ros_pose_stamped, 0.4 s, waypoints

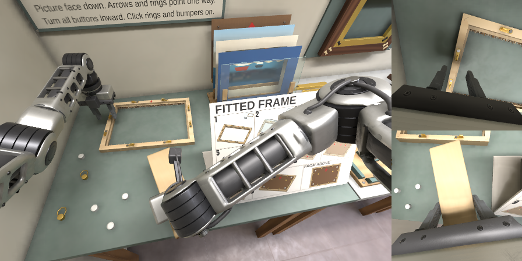R 278 73 83, 40 23 -89, 51 -86 0, 71. L 560 384 56, 0 0 -100, 20 -98 0, 46. Base. Head 5 50. Camera 117 7 532, 64 6 -77, 9 -100 0
right_pose: {position: {x: 0.2777, y: 0.0725, z: 0.0829}, orientation: {x: -0.938, y: -0.255, z: -0.228, w: 0.061}}
right_gripper: {position: 0.0714}
left_pose: {position: {x: 0.5602, y: 0.3836, z: 0.0559}, orientation: {x: 0.995, y: 0.098, z: 0.002, w: 0.002}}
left_gripper: {position: 0.0458}
base: {forward: 0.0000, left: 0.0000, turn_left: 0.000}
head: {pan: 0.087, tilt: 0.871}

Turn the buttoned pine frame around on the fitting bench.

right_pose: {position: {x: 0.2777, y: 0.0725, z: 0.0835}, orientation: {x: -0.939, y: -0.255, z: -0.224, w: 0.063}}
right_gripper: {position: 0.0613}
left_pose: {position: {x: 0.5605, y: 0.3866, z: 0.0221}, orientation: {x: 0.995, y: 0.096, z: 0.005, w: 0.000}}
left_gripper: {position: 0.0418}
base: {forward: -0.0001, left: 0.0001, turn_left: 0.000}
